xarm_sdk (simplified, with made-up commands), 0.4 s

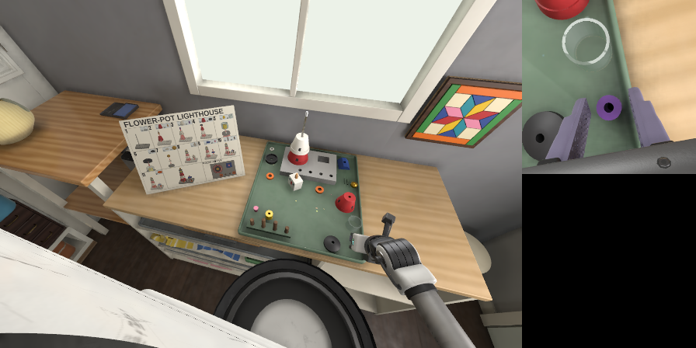R 575 -212 48, 49 3 -87, 9 -100 2, 40. Base. Camera 242 24 697, 60 20 -78, 32 -95 0
arm.set_servo_cartesian([574.7, -211.7, 48.2, 179.0, -29.4, 5.9])
arm.set_gripper_position(308)
base.move(0.0, 0.0, 0.0)

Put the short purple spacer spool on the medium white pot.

arm.set_servo_cartesian([574.7, -211.5, 41.8, 179.0, -29.4, 5.9])
arm.set_gripper_position(0)
